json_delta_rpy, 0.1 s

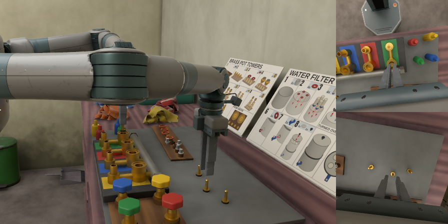R 703 -297 902, 0 0 -100, 0 -100 0, 28. L 516 73 948, 0 0 -100, 0 100 0, 7. Base. Camera 344 -1045 1277, 29 92 -25, 96 -29 4

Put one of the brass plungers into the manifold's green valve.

{"right": {"position": {"x": 0.5, "y": -0.8, "z": -2.1}}, "left": {"position": {"x": 0.5, "y": -0.2, "z": -1.9}, "grip": 0.00}}
